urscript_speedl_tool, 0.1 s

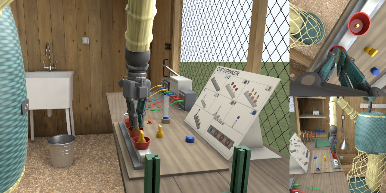R -26 275 847, -1 100 0, 88 0 48, 7. Base. Camera 374, 0 21 98, 100 -1 0

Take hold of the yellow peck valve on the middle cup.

speedl(in_tool([0.000, 0.000, 0.000, -0.02, 0.08, 0.66]), a=5)
rq_move(173)
set_base([0.000, 0.000, 0.00])
